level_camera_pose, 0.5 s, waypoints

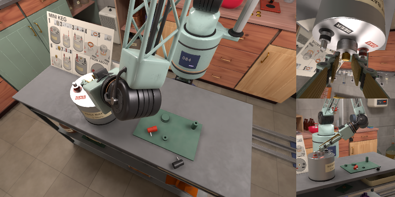R -219 440 390, -58 53 62, -73 0 -68, 32. Camera 671, 1 82 57, 100 -1 0
R445610347442553562427500432032

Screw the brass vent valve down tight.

R444609349471590531427500432032
